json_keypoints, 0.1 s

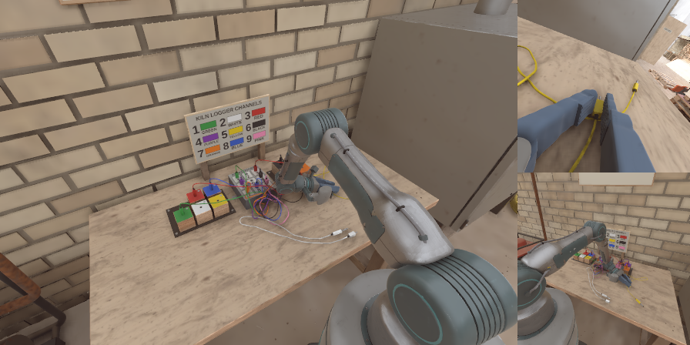R 524 -348 19, -32 -88 -37, -95 29 12, 12. Base. Camera 45 324 760, 66 -40 -64, -54 -84 -3
{"arm": {"points": [562.2, -243.4, 62.5, 539.8, -353.2, 16.6, 508.9, -343.7, 20.4]}, "base": [0.0, 0.0, 0.000]}

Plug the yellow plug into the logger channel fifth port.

{"arm": {"points": [562.6, -242.7, 66.1, 534.1, -350.5, 20.6, 515.1, -344.6, 23.0]}}
